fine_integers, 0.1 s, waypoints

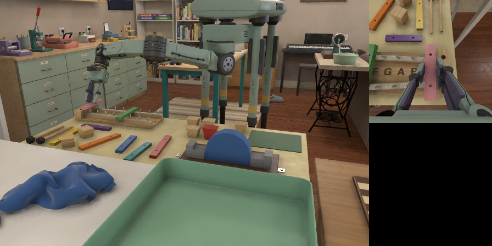R 618 -478 90, 55 11 -83, 20 -98 0, 25. Base. Camera 1585 623 471, -80 -49 -34, -52 86 0
61753,-47771,8964,-29323,-2956,-8954,2505,0,0,0

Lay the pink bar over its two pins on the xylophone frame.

61411,-46891,8979,-29225,-3162,-8951,1622,15,40,2
